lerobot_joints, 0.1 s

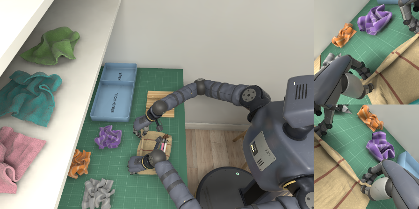R joints 42 50 -41 103 44 -74 35, 581 -284 795, -4 0 -100, 100 4 -4, 0, tips 15 40 124, 24 55 125, 6 55 125, -10 41 62, -21 40 56. L joints 77 5 -89 73 50 -63 54, 614 -95 795, -3 1 -100, -93 37 3, 12, tips 15 -34 124, 24 -60 125, 7 -62 125, -10 -40 66, -22 -39 59. Torso joints 587. Base. Camera 581 355 1840, -8 -62 -78, -99 12 0
{"right_j1.pos": 42.0, "right_j2.pos": 50.3, "right_j3.pos": -41.4, "right_j4.pos": 102.6, "right_j5.pos": 43.9, "right_j6.pos": -73.8, "right_j7.pos": 34.9, "right_grip.pos": 0, "right_thumb_x.pos": 15.0, "right_thumb_y.pos": 40.1, "right_thumb_z.pos": 124.2, "right_index_x.pos": 23.9, "right_index_y.pos": 54.8, "right_index_z.pos": 125.1, "right_middle_x.pos": 6.4, "right_middle_y.pos": 55.0, "right_middle_z.pos": 124.6, "right_ring_x.pos": -10.1, "right_ring_y.pos": 40.6, "right_ring_z.pos": 62.4, "right_little_x.pos": -21.3, "right_little_y.pos": 40.1, "right_little_z.pos": 56.3, "left_j1.pos": 77.5, "left_j2.pos": 5.2, "left_j3.pos": -88.6, "left_j4.pos": 72.8, "left_j5.pos": 50.4, "left_j6.pos": -63.2, "left_j7.pos": 53.8, "left_grip.pos": 12, "left_thumb_x.pos": 15.0, "left_thumb_y.pos": -33.8, "left_thumb_z.pos": 124.4, "left_index_x.pos": 23.6, "left_index_y.pos": -59.7, "left_index_z.pos": 125.2, "left_middle_x.pos": 6.7, "left_middle_y.pos": -61.6, "left_middle_z.pos": 125.2, "left_ring_x.pos": -10.3, "left_ring_y.pos": -39.8, "left_ring_z.pos": 66.3, "left_little_x.pos": -21.7, "left_little_y.pos": -39.2, "left_little_z.pos": 59.2, "t1.pos": 587.2, "forward.pos": 0.0, "left.pos": 0.0, "turn_left.pos": 0.0}

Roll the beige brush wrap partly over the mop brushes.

{"right_j1.pos": 42.0, "right_j2.pos": 50.3, "right_j3.pos": -41.4, "right_j4.pos": 102.6, "right_j5.pos": 43.9, "right_j6.pos": -73.8, "right_j7.pos": 34.9, "right_grip.pos": 0, "right_thumb_x.pos": 15.1, "right_thumb_y.pos": 40.5, "right_thumb_z.pos": 124.0, "right_index_x.pos": 23.7, "right_index_y.pos": 53.8, "right_index_z.pos": 124.8, "right_middle_x.pos": 6.3, "right_middle_y.pos": 55.0, "right_middle_z.pos": 124.5, "right_ring_x.pos": -10.2, "right_ring_y.pos": 40.7, "right_ring_z.pos": 63.0, "right_little_x.pos": -21.2, "right_little_y.pos": 39.1, "right_little_z.pos": 57.0, "left_j1.pos": 77.4, "left_j2.pos": 5.2, "left_j3.pos": -88.7, "left_j4.pos": 72.8, "left_j5.pos": 50.4, "left_j6.pos": -63.2, "left_j7.pos": 53.8, "left_grip.pos": 5, "left_thumb_x.pos": 15.0, "left_thumb_y.pos": -36.9, "left_thumb_z.pos": 124.3, "left_index_x.pos": 23.6, "left_index_y.pos": -56.7, "left_index_z.pos": 125.2, "left_middle_x.pos": 6.7, "left_middle_y.pos": -56.6, "left_middle_z.pos": 125.2, "left_ring_x.pos": -10.3, "left_ring_y.pos": -39.8, "left_ring_z.pos": 66.5, "left_little_x.pos": -21.4, "left_little_y.pos": -39.3, "left_little_z.pos": 59.2, "t1.pos": 587.1, "forward.pos": 0.0, "left.pos": 0.0, "turn_left.pos": 0.0}
